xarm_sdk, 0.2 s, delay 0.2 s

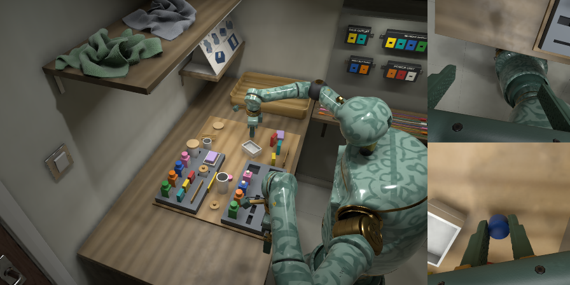R 556 -361 54, -1 -1 -100, 26 -96 1, 26. L 318 265 230, 0 0 -100, 0 -100 0, 110. Base. Camera 267 797 1058, 29 -68 -67, -93 -37 -3
right.set_servo_cartesian([556.0, -361.5, 54.4, 179.4, 0.6, 15.3])
right.set_gripper_position(199)
left.set_servo_cartesian([318.5, 265.4, 230.3, -180.0, 0.1, 0.1])
left.set_gripper_position(850)
base.move(0.0, 0.0, 0.0)

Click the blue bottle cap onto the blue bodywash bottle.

right.set_servo_cartesian([537.9, -257.9, 136.0, 179.4, 0.7, 15.0])
right.set_gripper_position(130)
left.set_servo_cartesian([318.5, 265.8, 230.2, -180.0, 0.1, 0.1])
base.move(0.1, 0.1, 0.0)
